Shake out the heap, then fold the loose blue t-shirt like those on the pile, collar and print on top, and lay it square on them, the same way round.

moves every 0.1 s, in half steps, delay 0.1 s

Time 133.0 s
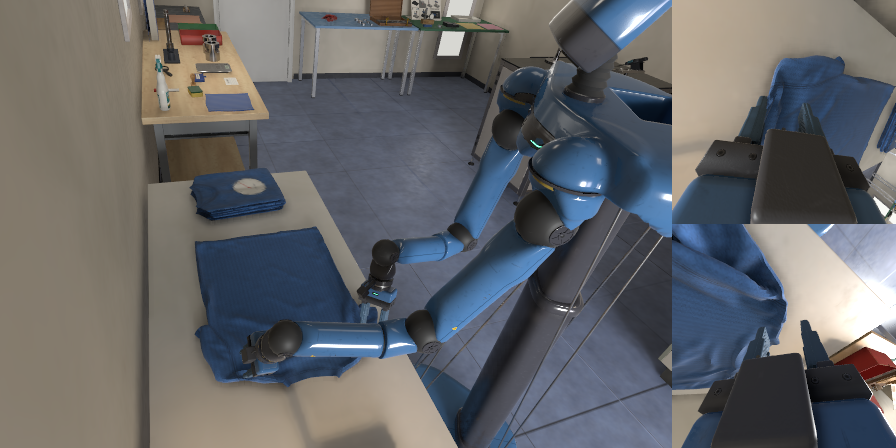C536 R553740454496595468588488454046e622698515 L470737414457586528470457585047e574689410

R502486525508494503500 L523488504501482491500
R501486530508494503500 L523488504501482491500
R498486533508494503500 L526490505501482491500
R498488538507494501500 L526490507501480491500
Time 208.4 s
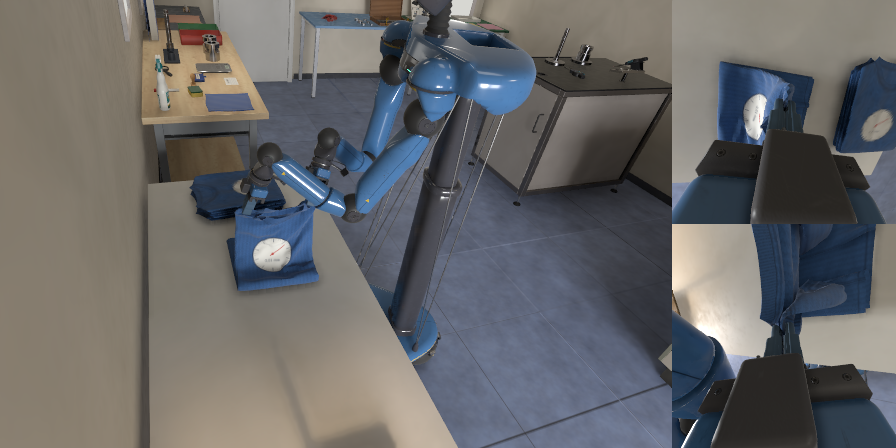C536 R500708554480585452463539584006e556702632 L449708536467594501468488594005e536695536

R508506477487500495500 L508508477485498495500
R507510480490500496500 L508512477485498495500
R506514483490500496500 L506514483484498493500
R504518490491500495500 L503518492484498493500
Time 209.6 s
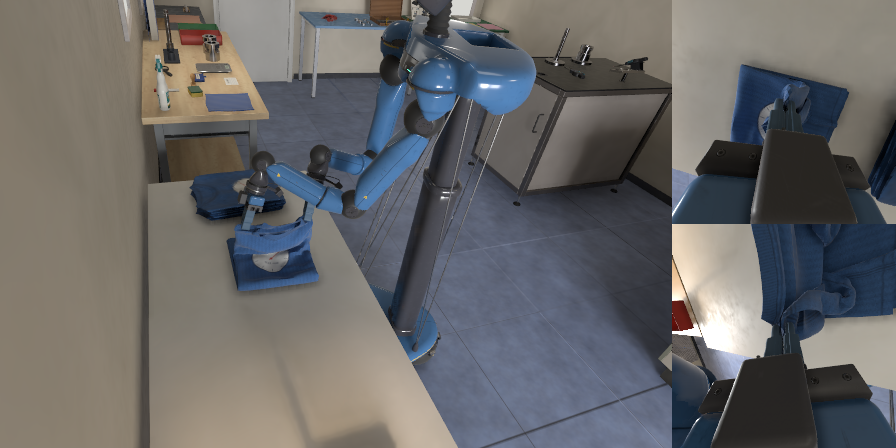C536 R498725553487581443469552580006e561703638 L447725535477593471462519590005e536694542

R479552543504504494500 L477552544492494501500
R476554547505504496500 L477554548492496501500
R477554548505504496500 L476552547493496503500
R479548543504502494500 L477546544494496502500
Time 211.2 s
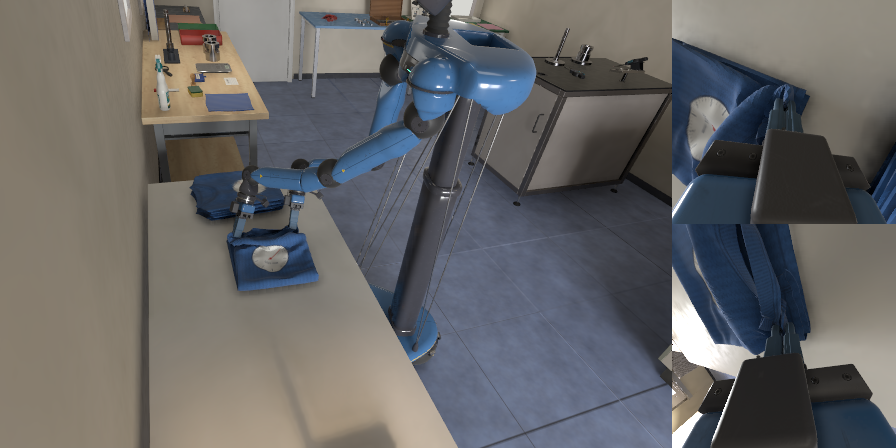C536 R485754578494585448482550585006e561704642 L434754560480587454450532581005e516678560

R500500500 L500500500
hold
hold
R499498503 L499498503503502501500
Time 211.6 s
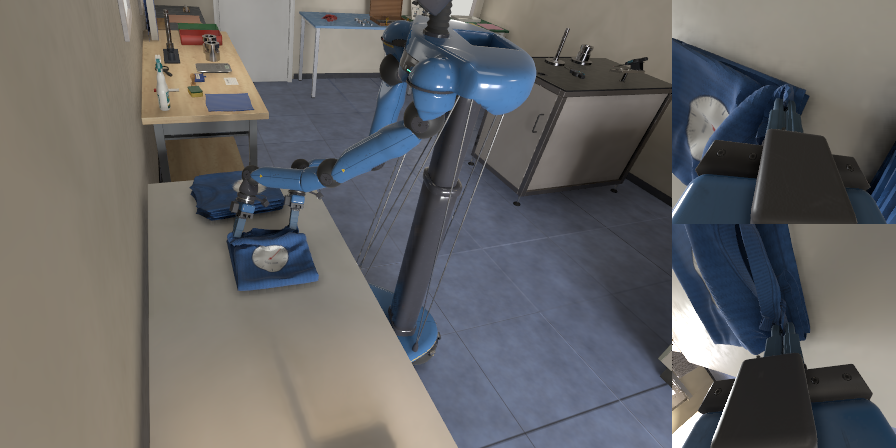C536 R485754578494586449482550585006e561704642 L434754560480587454451532581005e516677560

R498494505 L498496505503502503500
R497492508 L498494505504500505500
R496494510 L497492510506502504500
R495494513 L495494513507502506500
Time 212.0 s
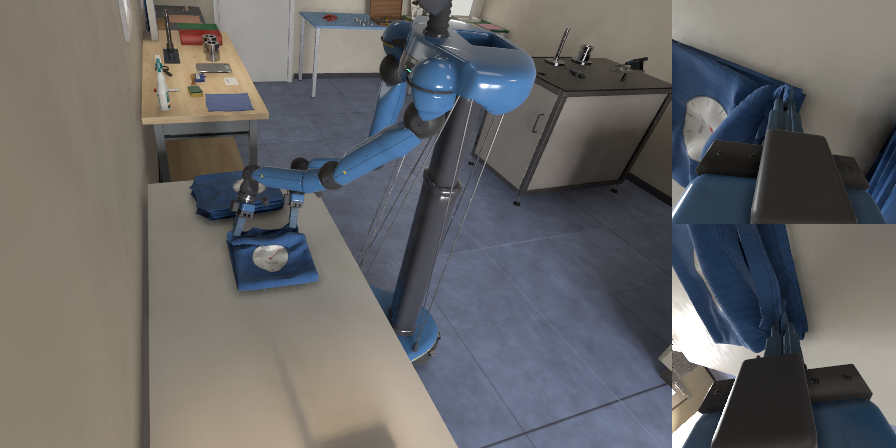C536 R484753580494586449482550585006e561704642 L434753562478588457451528582005e518679559

R493494516 L492496516507502506500
R493498516 L493498516507502506500
R495502515501502502500 L493500514509502505500
R496504512 L495504513509502505500
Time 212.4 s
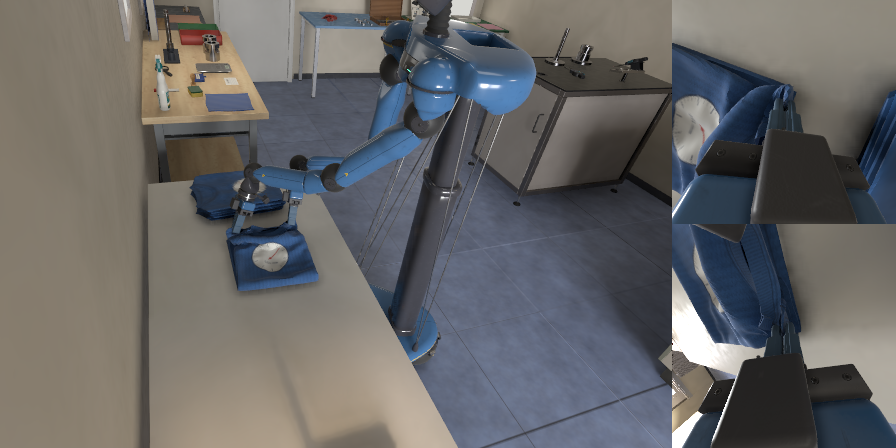C536 R483753583494585448482550585006e561704642 L432753565474589463451521585005e520681559

R497506508500500500500 L496504510506502504500
R496506506 L497506508506502504500
R498504505 L496504506506500504500
L499502503
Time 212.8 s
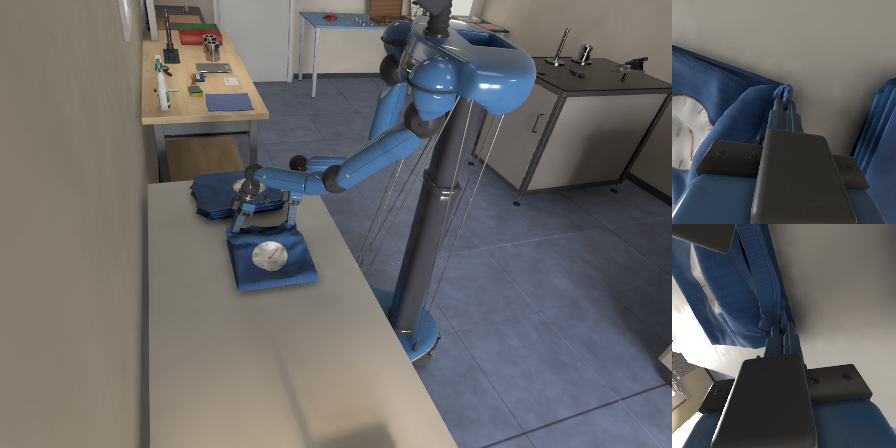C536 R482754585493585448482550585006e561704642 L431754567470590468452515586005e521682558

hold
hold
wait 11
R500494500503500503500 L500496500504502500500
R497490499507498506500 L499490498506504500500
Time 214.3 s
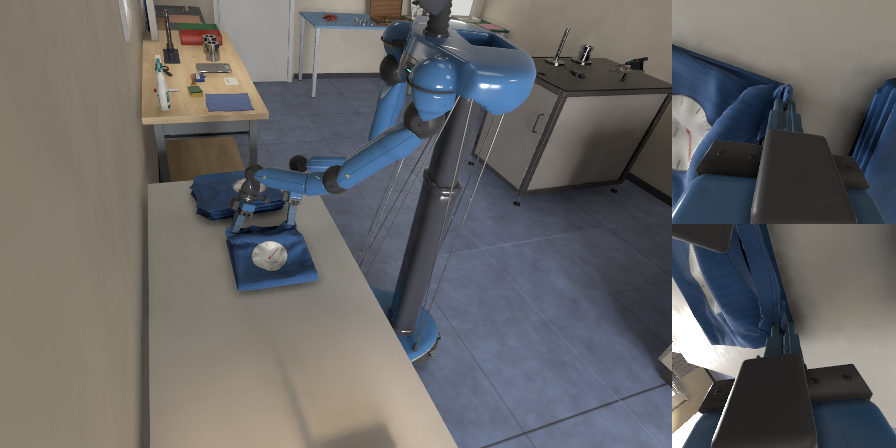C536 R482754585493586449482550585006e561704642 L431754567470590468451514586005e521682558

R499484498510498509500 L498484496508506499500
R498478496513498510500 L498478496511506500500
R498472494515498509500 L500472496512506502500
R498466494515498511500 L500466494513506501500
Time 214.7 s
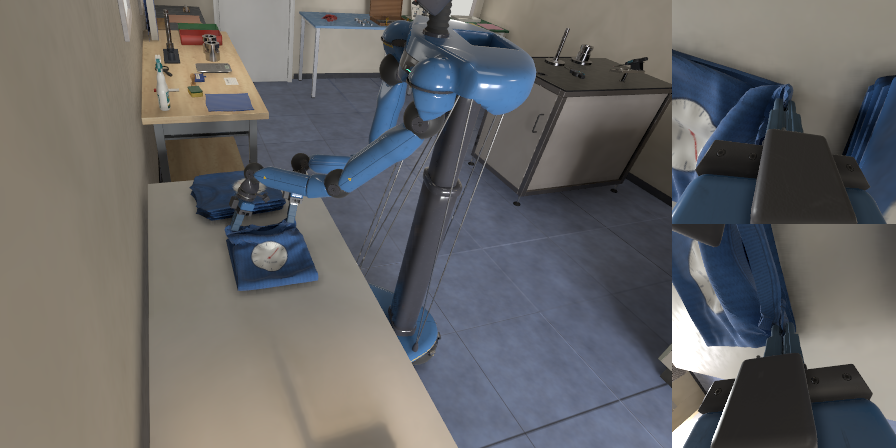C536 R482751585489589455478542588006e562704642 L431751567469592475455509589005e524685555

R497456493518496512500 L496456491515508500500
R496448491519496514500 L495448489515510500500
R495442487521496513500 L495444487517510500500
R495440487521496513500 L495442487518508501500
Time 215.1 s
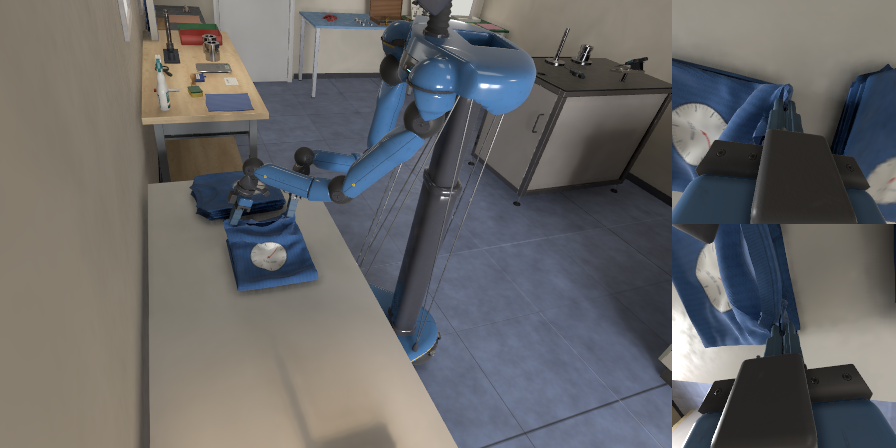C536 R481741583481592467473528592006e560704641 L430741565468594487461499592005e526688551

R493440488519498514500 L492440486516508502500
R495446487518498512500 L493446488513508501500
R495454487516496508500 L494452490513506501500
R496460491514496507500 L496460491512506502500
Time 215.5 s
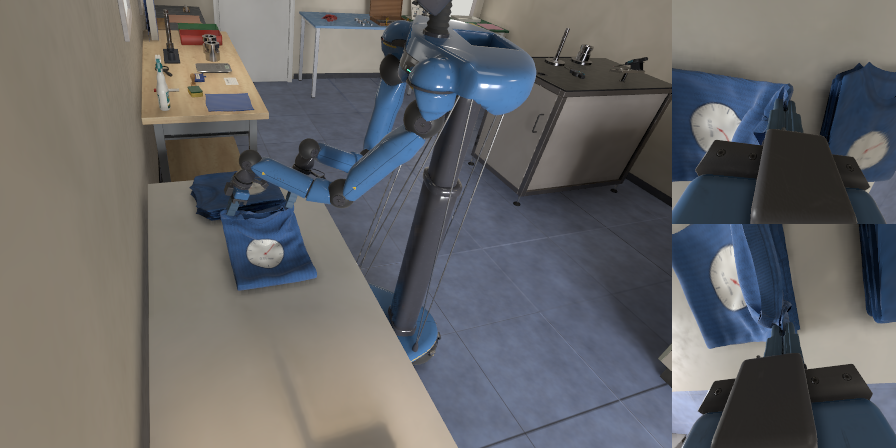C536 R480728580472594480469511594006e556703636 L429728562466594501467487593005e526688547

R497468493512498508500 L497468493510506503500
R498478494511498506500 L496478495509506501500
R499488498 L499488498
R500496500503500501500 L500496500503500501500
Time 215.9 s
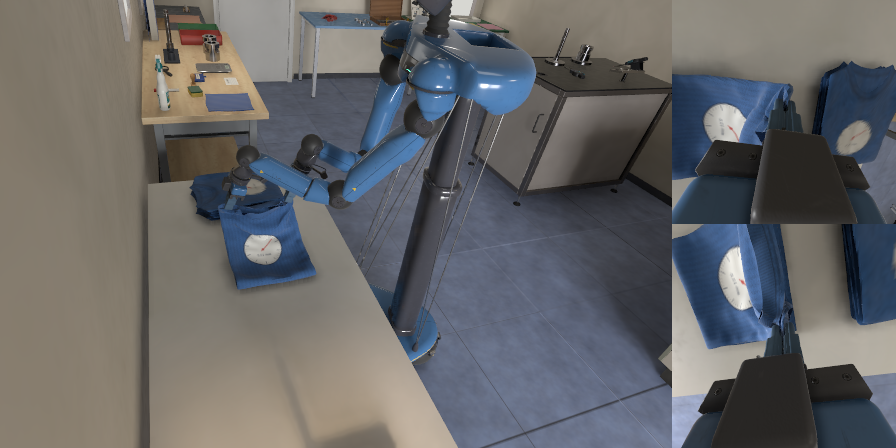C536 R479721579467594489466500594006e552702632 L428721560466593510471479593005e524688544

hold
hold
hold
hold
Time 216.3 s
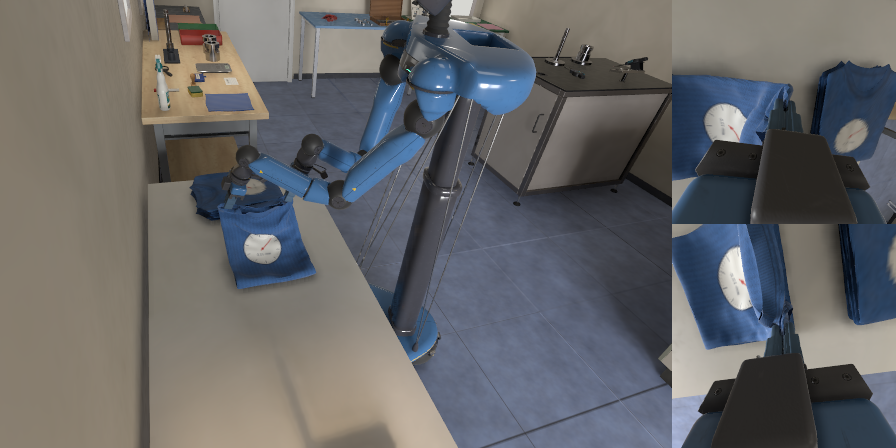C536 R479721578467594490466499594006e552702631 L428721560466593511471478593005e525688544

B500501500
B498505500
B496510500
B495514500
B493519500
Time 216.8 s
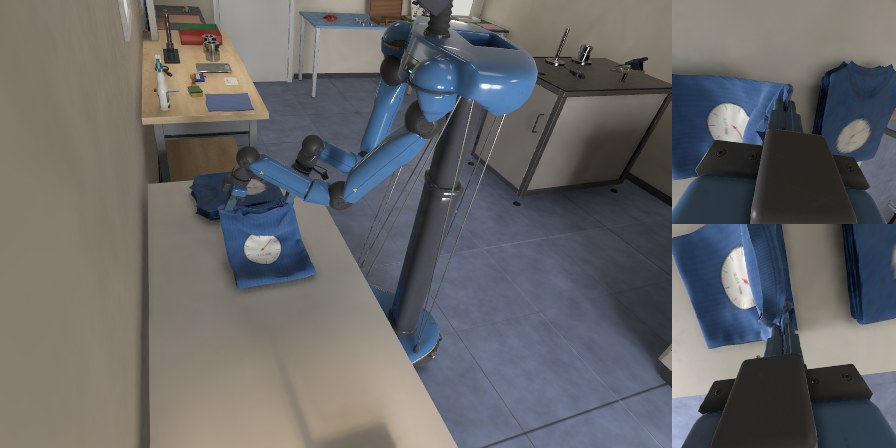C536 R480721576467594489466499594006e553702629 L429721558466593511471479593005e526688542

B491524500
B490528500
B488531500
B487535499
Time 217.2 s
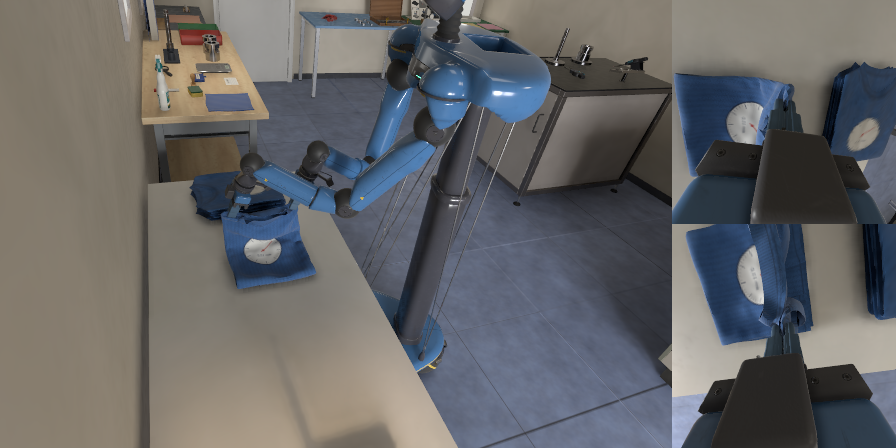C536 R485721565467594489466499594006e558702620 L434721547466593511471478593005e530688532

B486538499
B485542500
B483544500
B482547500
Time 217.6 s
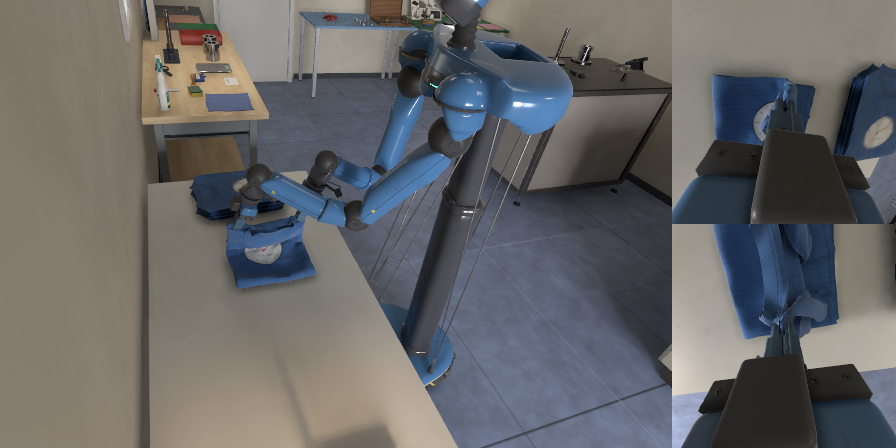C536 R493721548467594489467499594006e565702603 L442721530466593511471479593005e538688516

B482549500
B482550499
B481551499
B481551500
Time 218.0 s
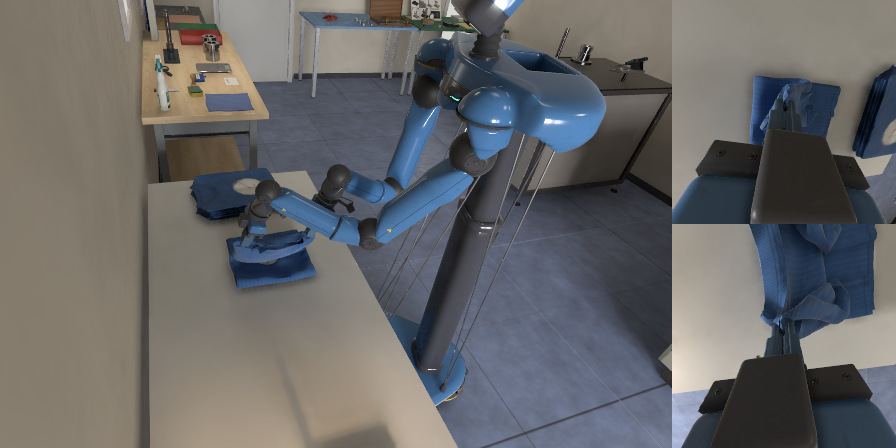C536 R503721527467594490467499594006e575702583 L452721509466593511471478593005e547688495

B481551500
B481551500
B481551500
B481550500
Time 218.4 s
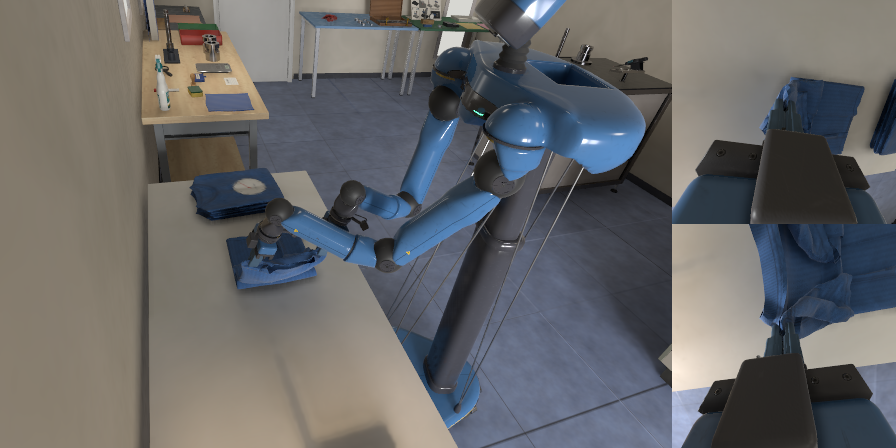C536 R513721505467594490467499594006e586702561 L462721487466593511471478593005e558688473

B482548499
B483546499
B484544500
B485541500
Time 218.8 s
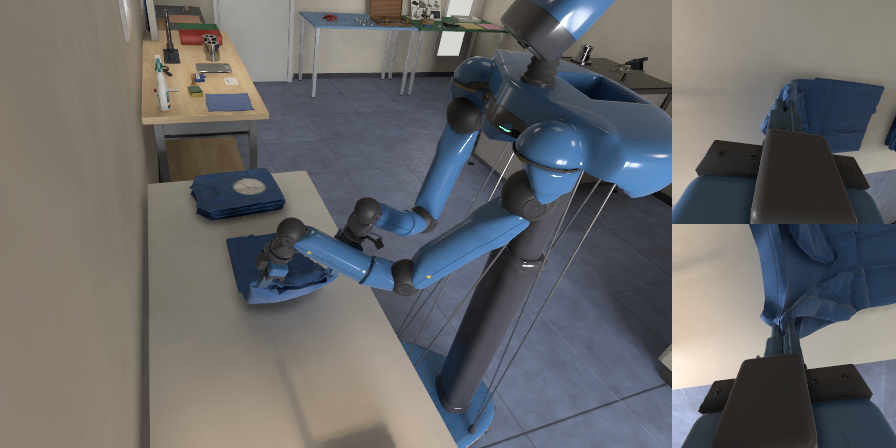C536 R523721485467594490467499594006e595702540 L472721467466593511471478593005e568688452

B486537500
B487533500
B489530500
B491526499
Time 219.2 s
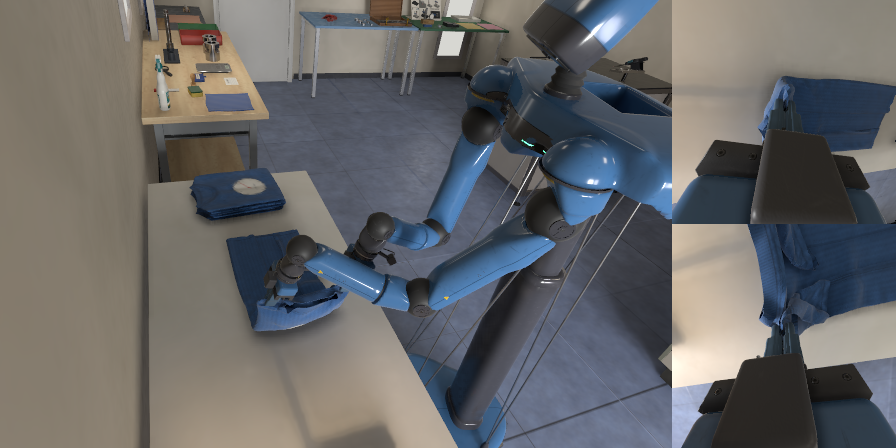C536 R530721469467594490467498594006e603702524 L480721451466593511471478593005e575688436

B492522499
B493517500
B495513500
B497508500
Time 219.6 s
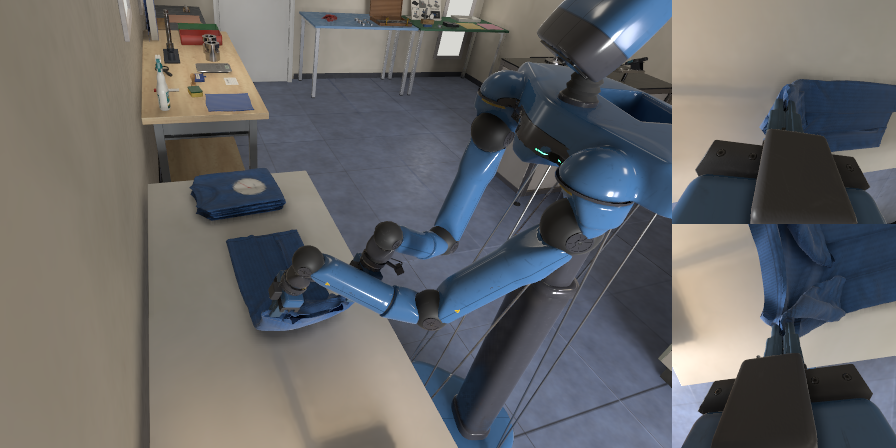C536 R534721460467594490467498594006e608702514 L483721443466593511472478593005e580688426

hold
hold
hold
hold
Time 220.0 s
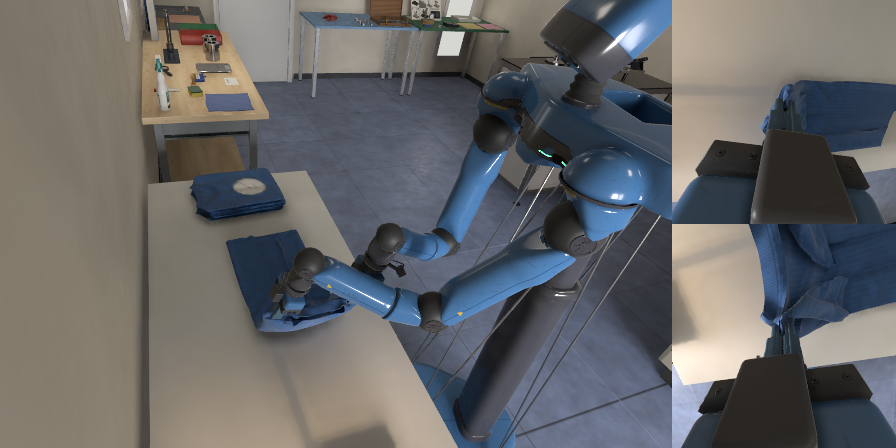C536 R535721459467594490467499594006e609702512 L484721442466593511472478593005e581688424

hold
hold
hold
hold
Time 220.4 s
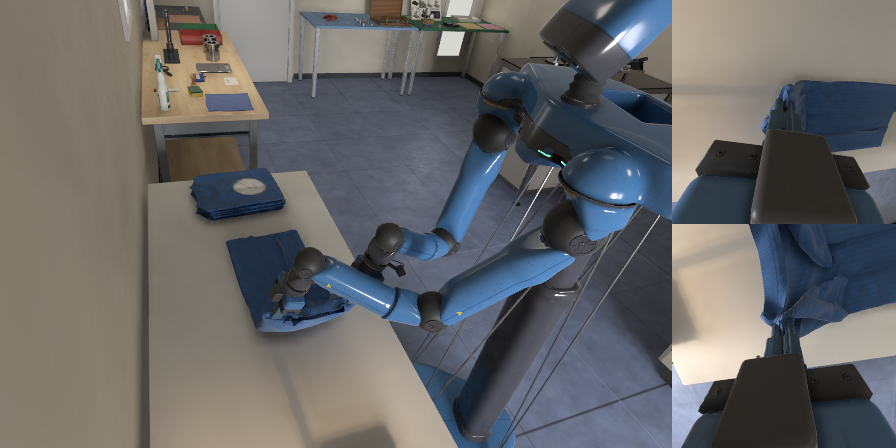C536 R535721459467594490467499594006e609702512 L484721441466593511472478593005e581688424

hold
R501502497 L501502497
R501506491500498500500 L501506491502500499500
R500510485501496497500 L500510485504502498500
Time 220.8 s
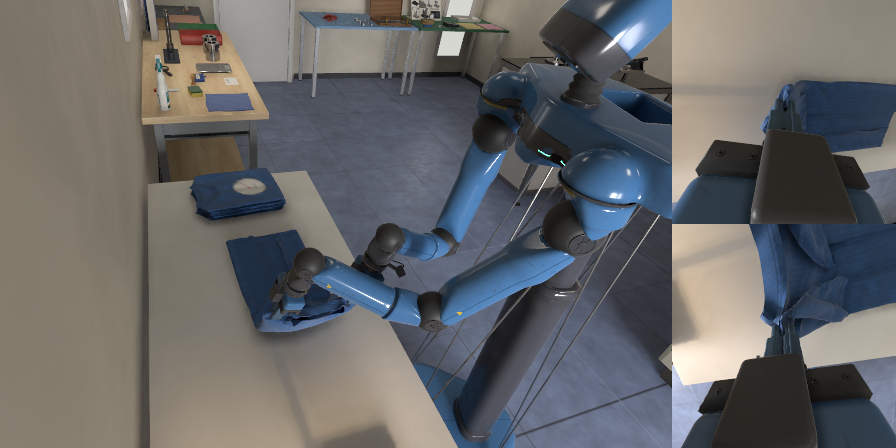C536 R535721459467594490467499594006e609702512 L484721441466593511472478593005e581688424

R499514481 L501514480504502498500
R500520478501498497500 L501520476504502498500
R501526476501496497500 L500526474504502498500
R501530471501494497500 L499530470506502500500
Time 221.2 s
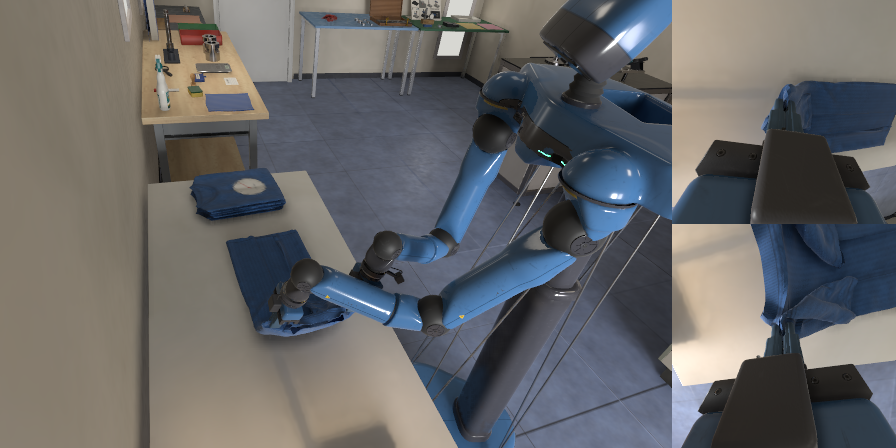C536 R535725455469595490465499594006e607701510 L484725437467593514473476593005e581688422

R500536468501494497500 L500536468506504500500
R500540468503494497500 L502540467506504500500
R502544469503494497500 L502544469506504500500
R503548471503494497500 L501548470504504500500
